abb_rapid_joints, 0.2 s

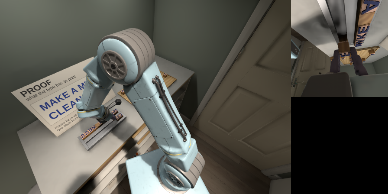R joints -31 28 18 122 -59 57 -53, 392 224 83, 20 -37 -91, 87 50 -1, 25. Torso joints 460. Head -18 49. Camera 14 160 645, 63 -21 -75, -31 -95 0
MoveAbsJ [-31.1,27.9,17.7,122.4,-59.2,57.3,-53.2], vmax, fine, tool0;
g_MoveTo 24.8;
Set_torso [460.2];
Set_head [-18.3,48.8];

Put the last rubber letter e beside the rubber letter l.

MoveAbsJ [-31.7,29.2,17.3,122.5,-59.9,56.2,-51.4], vmax, fine, tool0;
g_MoveTo 0.0;
